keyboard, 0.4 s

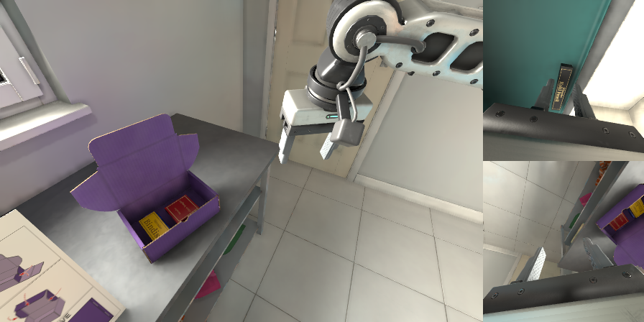R 116 234 301, -3 98 21, -99 0 -15, 70. L -614 514 53, 6 98 -18, 90 -14 -42, 34. Base. Head -9 40. Camera 561, 0 64 77, 100 0 0

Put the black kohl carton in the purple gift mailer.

L> a1 f8 q1
